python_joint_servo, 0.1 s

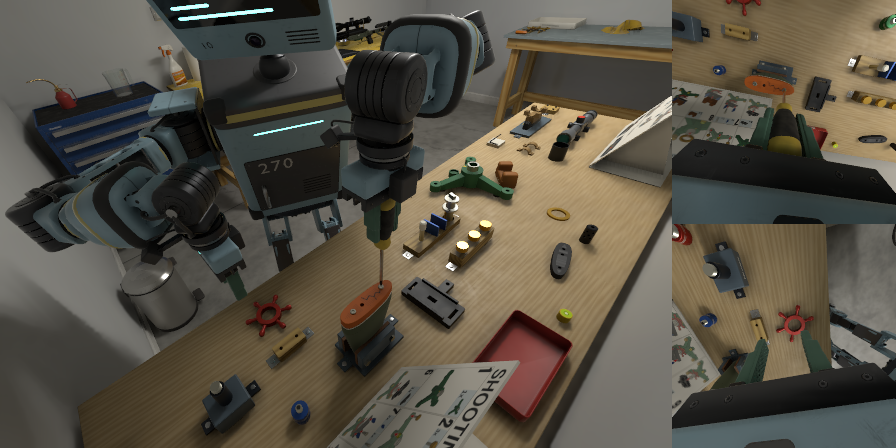R joints 109 43 -76 110 93 -102 132, 455 -190 182, -1 0 -100, -90 -43 0, 46. L joints 141 15 -105 72 -61 92 77, 541 75 303, 0 -1 -100, -39 92 -1, 29. Torso joints 451. Base. Camera 867 -66 619, -75 16 -65, 28 95 -9
right.servo_j([1.901, 0.743, -1.327, 1.922, 1.622, -1.785, 2.311])
right.gripper.move(0.046)
left.servo_j([2.454, 0.260, -1.831, 1.252, -1.057, 1.613, 1.344])
left.gripper.move(0.029)
torso.move(0.451)
base.move(0.000, 0.000, 0.000)

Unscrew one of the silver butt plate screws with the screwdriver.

left.servo_j([2.411, 0.262, -1.759, 1.247, -1.120, 1.657, 0.859])
left.gripper.move(0.000)
